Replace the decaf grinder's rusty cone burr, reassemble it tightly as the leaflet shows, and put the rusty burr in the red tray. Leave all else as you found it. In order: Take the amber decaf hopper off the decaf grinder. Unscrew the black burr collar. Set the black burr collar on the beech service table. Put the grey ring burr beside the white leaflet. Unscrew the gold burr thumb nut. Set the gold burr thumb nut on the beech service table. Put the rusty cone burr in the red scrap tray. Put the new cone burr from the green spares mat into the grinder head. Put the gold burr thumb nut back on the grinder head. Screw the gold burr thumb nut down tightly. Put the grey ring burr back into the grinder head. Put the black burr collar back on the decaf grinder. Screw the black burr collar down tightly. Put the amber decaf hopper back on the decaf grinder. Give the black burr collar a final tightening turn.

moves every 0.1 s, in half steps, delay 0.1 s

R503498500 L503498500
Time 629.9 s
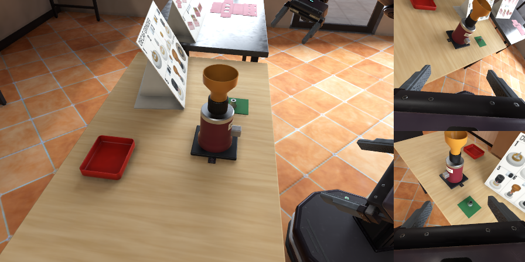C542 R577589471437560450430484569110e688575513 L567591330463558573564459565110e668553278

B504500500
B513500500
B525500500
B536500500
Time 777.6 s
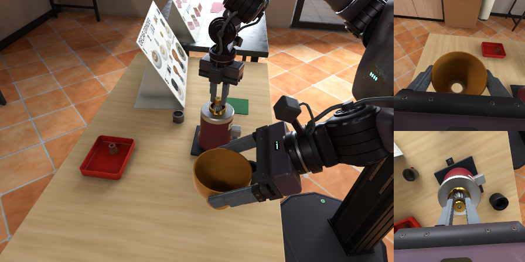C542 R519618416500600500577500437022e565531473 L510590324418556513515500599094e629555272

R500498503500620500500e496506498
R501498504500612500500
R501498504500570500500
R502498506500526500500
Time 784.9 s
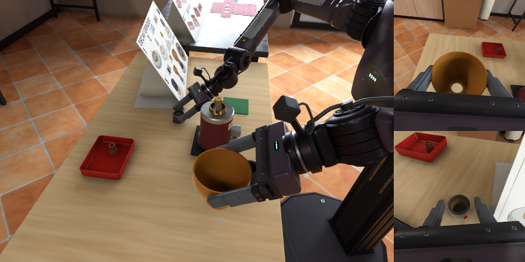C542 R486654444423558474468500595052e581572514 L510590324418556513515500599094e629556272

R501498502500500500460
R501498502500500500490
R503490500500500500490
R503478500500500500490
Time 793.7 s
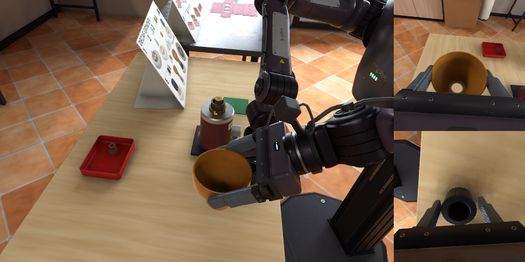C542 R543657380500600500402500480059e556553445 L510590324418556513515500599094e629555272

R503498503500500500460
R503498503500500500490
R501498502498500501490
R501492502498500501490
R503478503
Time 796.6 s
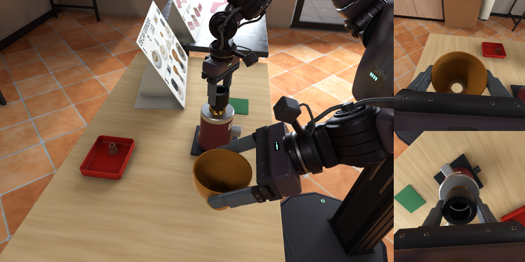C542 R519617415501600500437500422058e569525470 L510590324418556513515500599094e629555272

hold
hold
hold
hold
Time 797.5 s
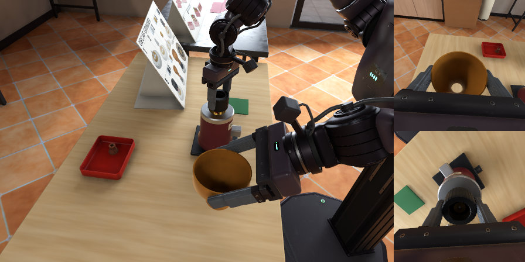C542 R520619415500600500437500422058e568526470 L510590324418556513515500599094e629555272

R501506502
hold
R503498503
hold
hold
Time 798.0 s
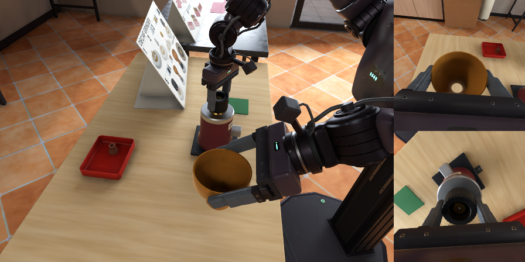C542 R519620415500600500437500422058e568526470 L510590324418556513515500599094e629555272

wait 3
R503500503500550500500
R503500503500600500500
R503500503500616500500
R503500503500616500500
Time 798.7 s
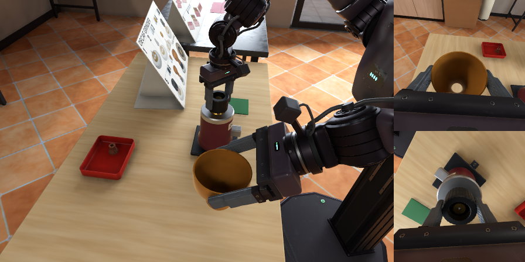C542 R519620415500600500408500460058e566530472 L510590324418556513515500599094e629555272

R503500503500618500500e488522505
R503500503500618500500e496506498
R504500502500618500500
R504500502500616500500e499502496
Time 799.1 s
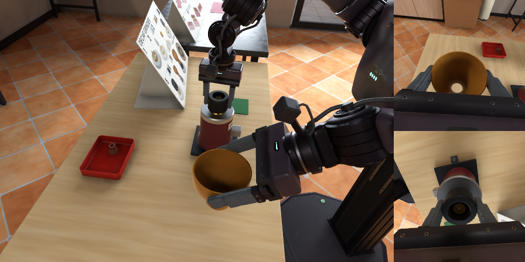C542 R519620415500600500412500547058e564533473 L510590324418556513515500599094e629555272

R504500502500616500500e502496493
R504500502500618500500e498500494
R504500502500618500500e496504495
R504500502500618500500e496504495
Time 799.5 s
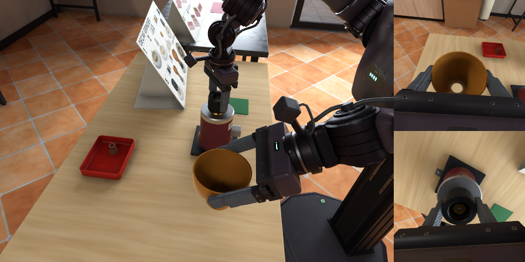C542 R519620415500600500482500598058e565533473 L510590324418556513515500599094e629555272

R504500502500618500500e499500493
R504500502500618500500e498502494
R504500502500618500500e498502494
R504500502500616500500e495504494
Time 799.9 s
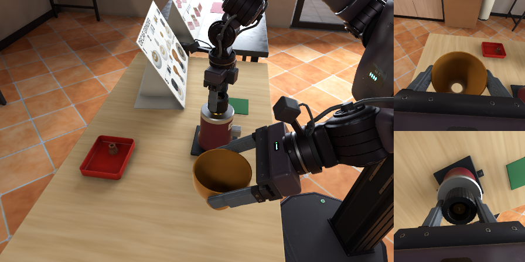C542 R519620416500600500566500575058e565533473 L510590324418556513515500599094e629555272

R504500502500616500500e496500493
R504500502500618500500
R504500502500618500500e496504493
R503500500500618500500e499498490
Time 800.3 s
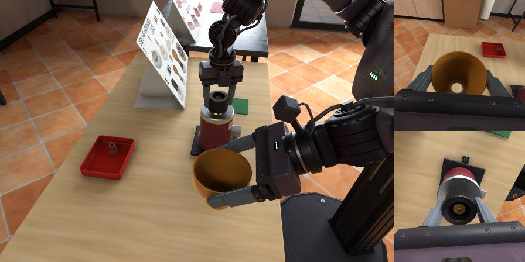C542 R519620416500600500600500496058e565533474 L510590324418556513515500599094e629555272

R503500500500618500500e499498490
R503500500500618500500e496504493
R503500500500616500500e496504495
R503500500500610500500
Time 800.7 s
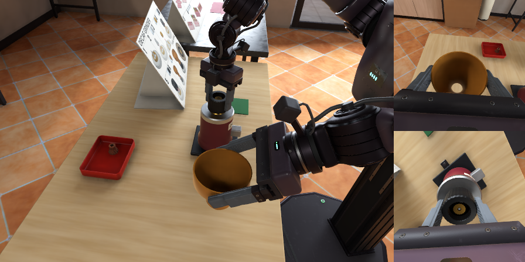C542 R519620416500600500559500420058e565533473 L510590324418556513515500599094e629555272

R503500500500568500500
R503500500500524500500
hold
hold
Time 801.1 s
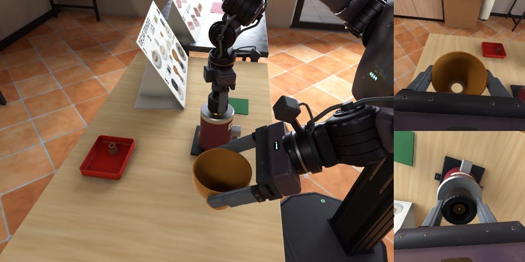C542 R519620415500600500521500402058e564535474 L510590324418556513515500599094e629555272

R501500502500496500510
R501500502500494500509
R503500500500486500500e501494492
R503500500500470500500
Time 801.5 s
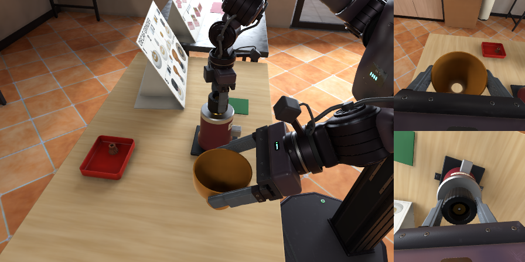C542 R519620415500600500525500403058e564534474 L510590324418556513515500599094e629555272

R503500500500438500500
R503500503500408500500e507484486
R501498504500394500500
R503496503500392500500
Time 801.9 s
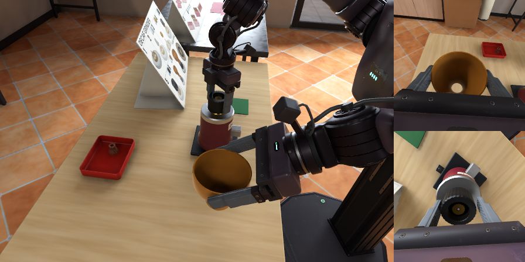C542 R519621415500600500571500430067e566530472 L510590324418556513515500599094e629555272

R503498503500392500500
R501500502500390500500
R501500502500392500500e502492490
R503498503500392500500e499502496
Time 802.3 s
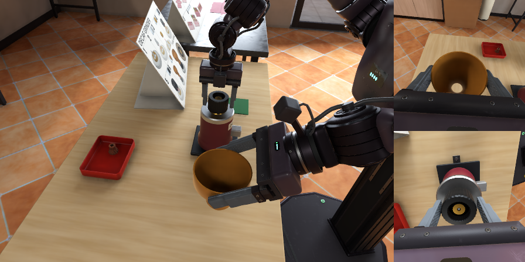C542 R519620415500600500600500505067e567527470 L510590324418556513515500599094e629555272

R503498503500392500500e496506498
R503498503500392500500
R503498503500392500500e496504498
R501498502498392501500
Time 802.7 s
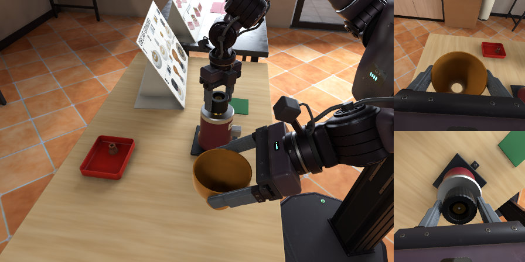C542 R520620416500600501564499577067e567527470 L510590324418556513515500599094e629555272

R501500502500392500500e497504497
R503498503500392500500
R501498502500392500500e497502497
R501498502500392500500e495506497
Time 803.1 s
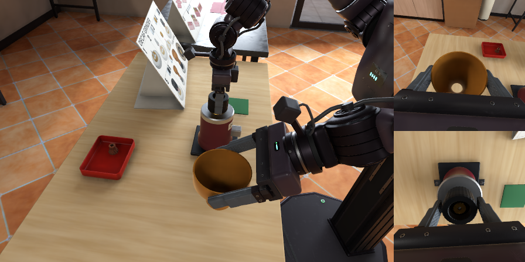C542 R519620415500600500487500599067e567527470 L510590324418556513515500599094e629555272

R503500503500392500500e496504495
R503500503500392500500e497504497
R501498502500392500500e497504497
R501498502500392500500e496504495
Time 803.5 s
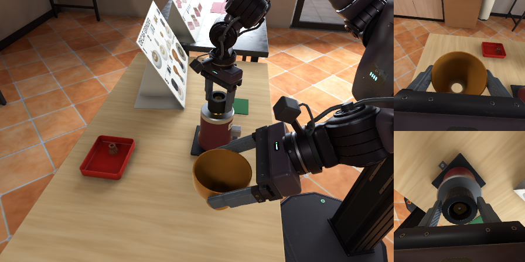C542 R519620415500600500418500557067e567528470 L510590324418556513515500599094e629555272

R503498503500392500500
R503498503500392500500e499500496
R503498500500392500500e495508497
R503500503499398498500
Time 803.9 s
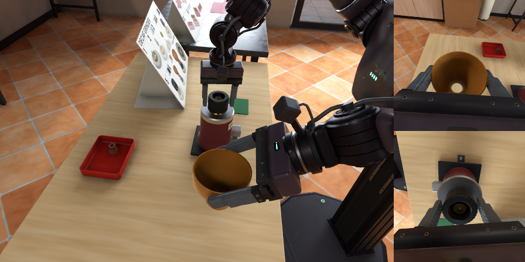C542 R519620415499600500402500478067e567527471 L510590324418556513515500599094e629555272

R501500504500438500500e498500494
R501498502500478500500
hold
hold
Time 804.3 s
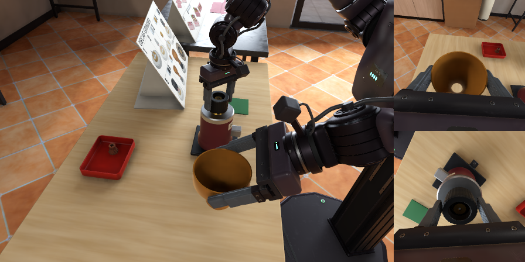C542 R519620415500600500418500443067e568527470 L510590324418556513515500599094e629555272

R503498503500504500460
R503498503500506500460
R503498503500514500460
R501500502500530500500
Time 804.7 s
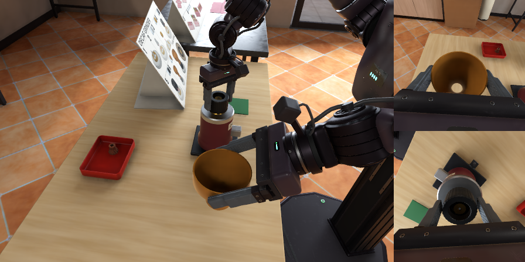C542 R519620415500600500416500446067e567527470 L510590324418556513515500599094e629555272

R501500502500566500460
R503500503500598500490
R503500503500614500490
R503500503500618500490
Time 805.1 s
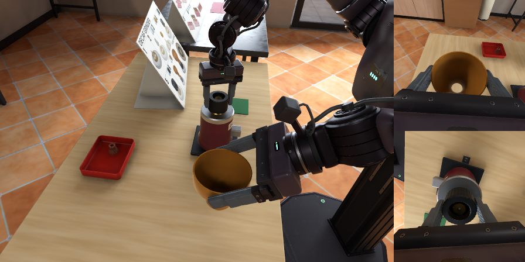C542 R519620415500600500400500500059e565532472 L510590324418556513515500599094e629555272

R503500503500618500500e496508498
R504500502500618500500e500498494
R504500502500616500500e499500496
R504500502500616500500e497504497
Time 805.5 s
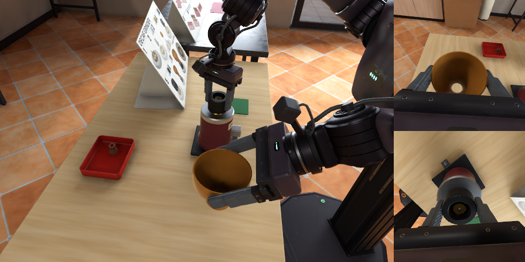C542 R519620415500600500438500578059e565533473 L510590324418556513515500599094e629555272

R504500502501618502500e499502496
R504500502501618502500e498500494
R504500502500616500500e498502494
R504500502500616500500e498500494
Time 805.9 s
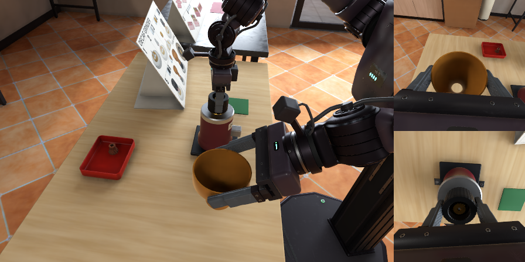C542 R519620415500600500522500597059e565533473 L510590324418556513515500599094e629555272

R504500502500618500500e496504495
R504500502500618500500e498500491
R504500502500618500500
R504500502500616500500e496502493
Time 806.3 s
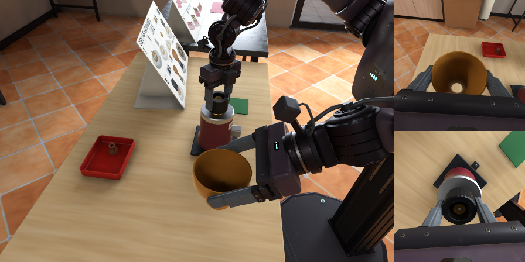C542 R519620416500600500590500543059e564534474 L510590324418556513515500599094e629555272

R504500502500616500500e498498491
R503500500500618500500e499498490
R503500500500618500500e496504493
R503500500500618500500e496504493
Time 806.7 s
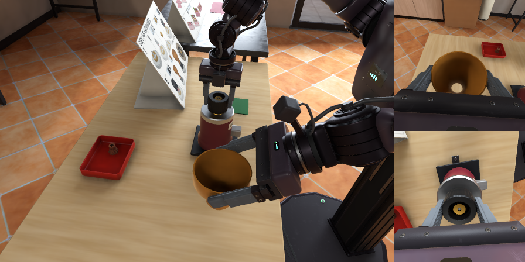C542 R519620416500600500590500457059e565533473 L510590324418556513515500599094e629555272

R503500500500618500500e495506494
R503500500500610500500e498502494
R503500500500568500500
R503500500500522500500
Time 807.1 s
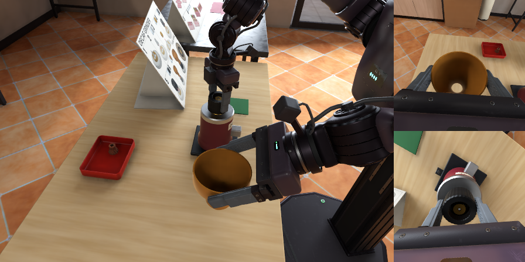C542 R519620415500600500530500404059e565533473 L510590324418556513515500599094e629555272

R501500502500504500500
hold
R501500502500500500510
R501500502500498500509
R503500500500494500500
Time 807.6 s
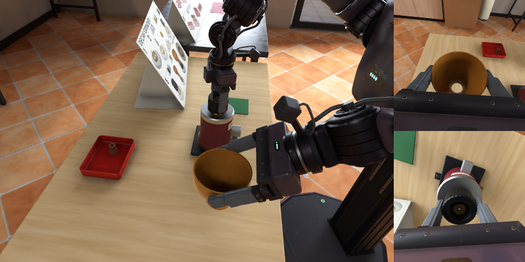C542 R519620415500600500526500403059e565533473 L510590324418556513515500599094e629555272

R503500500500484500500
R503500503500470500500
R503498503500440500500e506484489
R503498503500408500500
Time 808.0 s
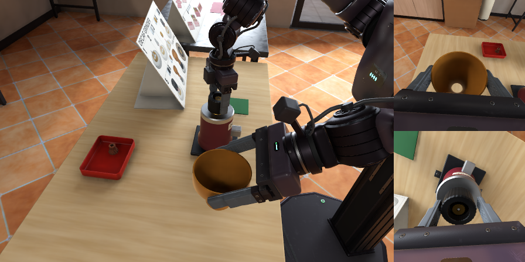C542 R519621415500600500543500410068e565531472 L510590324418556513515500599094e629555272

R503498503500394500500
R503498503500392500500
R501498502500392500500
R501498502500392500500e499498493
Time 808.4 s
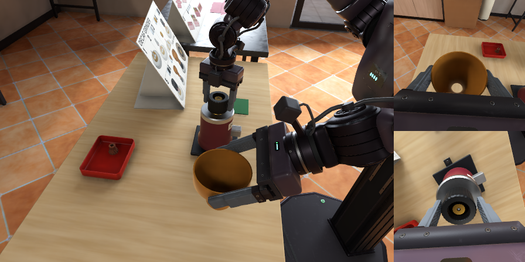C542 R520620415500600500595500468068e567527470 L510590324418556513515500599094e629555272

R503500503500392500500
R503500503500392500500e496506498
R503498503500392500500
R501498502500392500500e497504497
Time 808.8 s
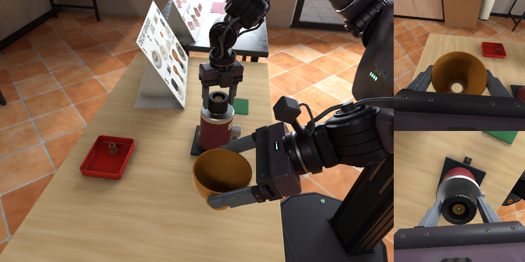C542 R520620415500600500588500548068e567527470 L510590324418556513515500599094e629555272

R501498502500390500500
R503500503500392500500e497504497
R503498503500392500500e494508500
R501498502500392500500
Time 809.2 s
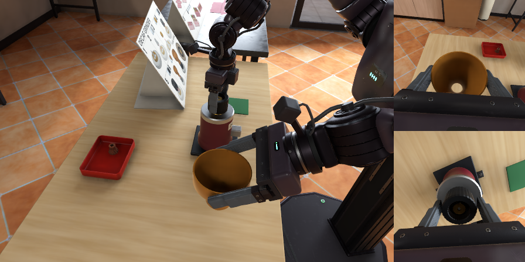C542 R520620415500600500524500597068e567528471 L510590324418556513515500599094e629555272

R501500502500392500500e495504497
R504500502500392500500
R503500503499392498500e497504497
R503498503500390500500e497504497
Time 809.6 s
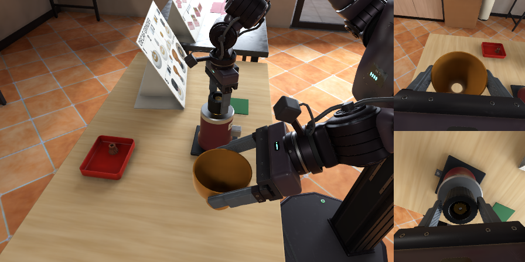C542 R520621415500600501445499583068e567527470 L510590324418556513515500599094e629555272

R501498502500390500500e497504497
R501498502500392500500e496504495
R503500503500392500500e496504495
R503500503500392500500e496504498
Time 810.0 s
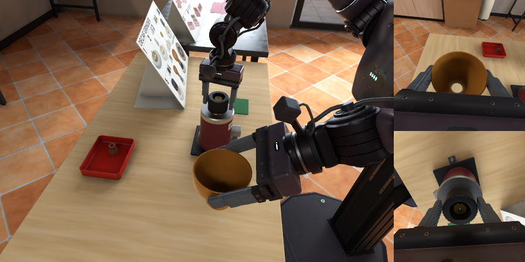C542 R519620415500600500401500515068e567528471 L510590324418556513515500599094e629555272

R503498503500392500500
R501498502500400500500
R501498502500438500500
hold
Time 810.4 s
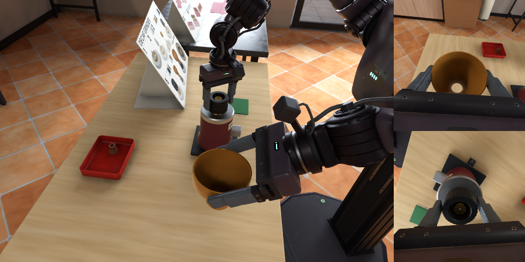C542 R519620415500600500418500443068e568525469 L510590324418556513515500599094e629555272

hold
R503500503500500500500
hold
R503500503500500500460
R501498502500502500460
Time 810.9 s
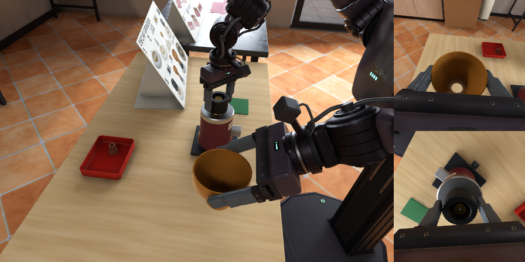C542 R519620415500600500420500440068e568525469 L510590324418556513515500599094e629555272

R501498502500506500460
R503498503500514500500
R503500503500530500500
R503500503499566498460
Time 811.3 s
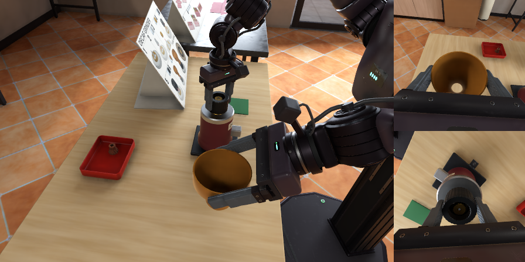C542 R519620415500600501413500450058e568526470 L510590324418556513515500599094e629555272

R503500503498600501490
R503500503498614501490
R503500503498616501490
R503500503498618501500
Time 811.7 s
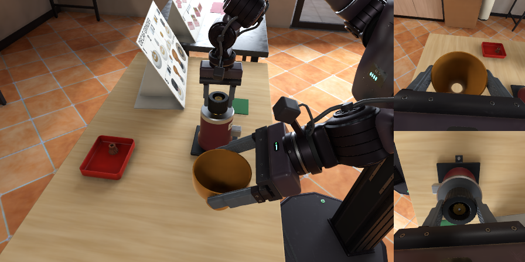C542 R519620415500600500404500529058e565532472 L510590324418556513515500599094e629555272

R504500502498618501500e496508498
R504500502498618501500
R504500502498616501500e497502497
R504500502501616502500e500496494
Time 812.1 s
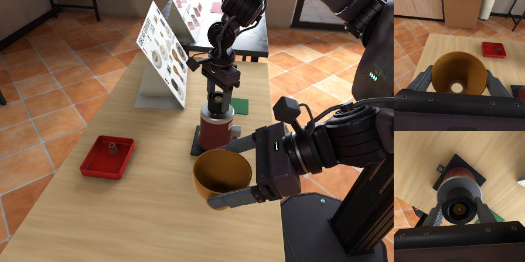C542 R519621415500600500463500593058e564533473 L510590324418556513515500599094e629555272

R504500502501616502500e499500496
R504500502501618502500e499502496
R504500502501618502500e499502496
R504500502501618502500e499498493
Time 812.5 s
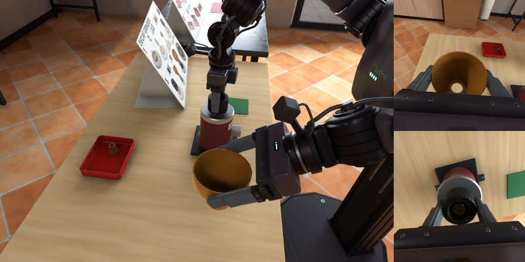C542 R519621416500600500550500587058e564533473 L510590324418556513515500599094e629555272

R504500502501616502500e498502494
R504500502501616502500e498500494
R504500502501616502500e496504493
R504500502501618502500e498500491
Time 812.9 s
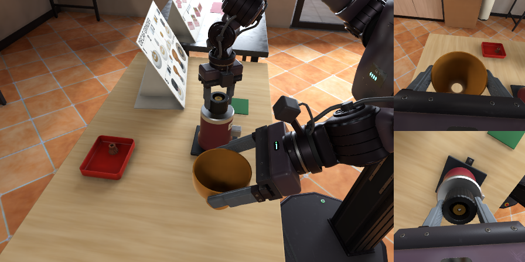C542 R519621416500600500599500515058e564533474 L510590324418556513515500599094e629555272

R504500502500618500500e496502493
R503500500500618500500e496500490
R503500500502616499500e495504491
R503500500500616500500e496502490
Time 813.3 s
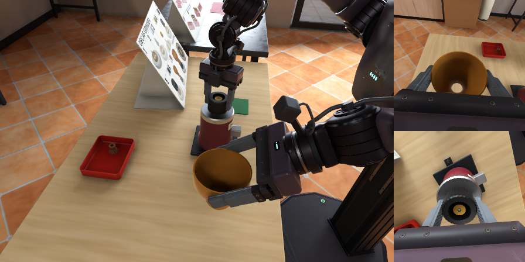C542 R519621416500600500574500432058e564533474 L510590324418556513515500599094e629555272

R503500500500610500500
R503500500500568500500
R503500500500524500500
hold
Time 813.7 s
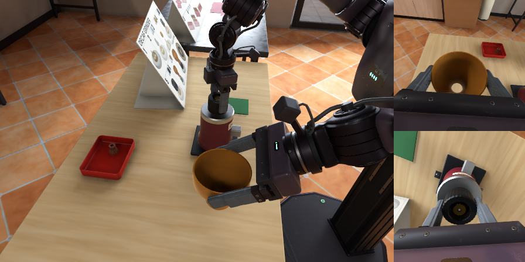C542 R519621415499600500529500404058e564535474 L510590324418556513515500599094e629555272

hold
R501500502500498500510
R501500502500494500500e499494490
R501500502500484500500
R503500500500470500500
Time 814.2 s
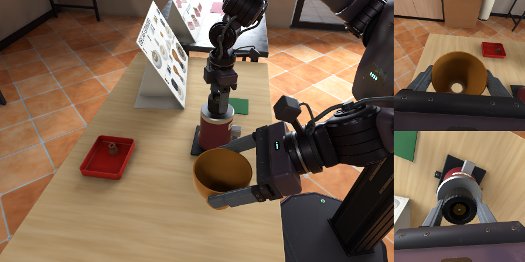C542 R519621415499600500535500406068e564534474 L510590324418556513515500599094e629555272

R503498503502440499500
R503498503500408500500e508482485
R503498503500394500500
R503498503500392500500
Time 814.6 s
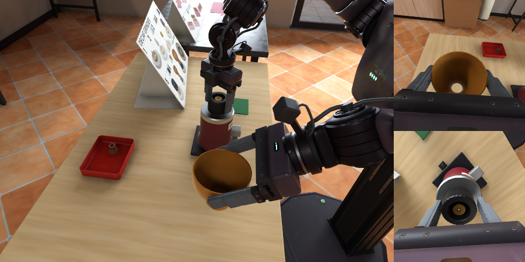C542 R519621415500600500582500443068e566530472 L510590324418556513515500599094e629555272

R501498502500392500500
R503500503500392500500
R501498502500392500500e498500494
R501498502500392500500
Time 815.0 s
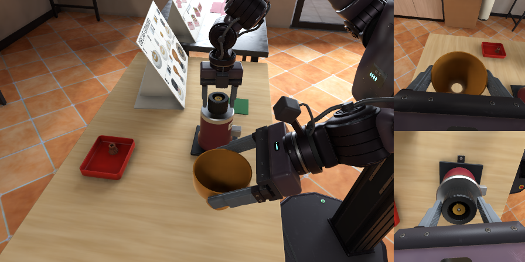C542 R519621415500600500597500522068e567528470 L510590324418556513515500599094e629555272

R503500503500392500500e496506498
R504498502500392500500
R503498503500392500500e496506498
R501498502500392500500
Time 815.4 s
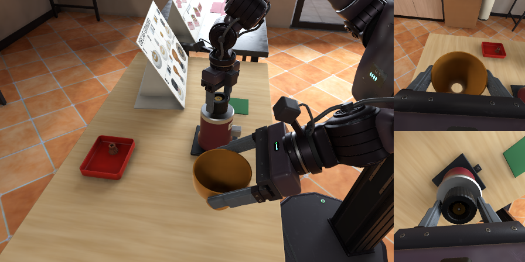C542 R520621415500600501549500587068e567528470 L510590324418556513515500599094e629555272

R501500502500392500500e497502497
R503500503500392500500e494506500
R503500503499392498500
R501498504500392500500e497504497
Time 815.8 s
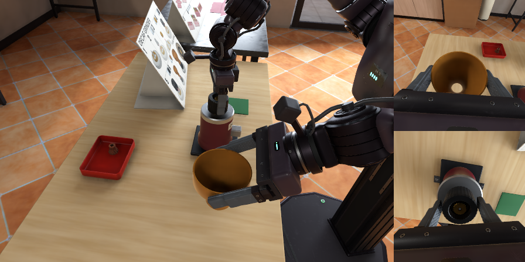C542 R519621415500600500470500595068e567527470 L510590324418556513515500599094e629555272

R501498502498392501500e496508498
R501500502500392500500e496506498
R503498503500392500500
R503498503500392500500e498500494
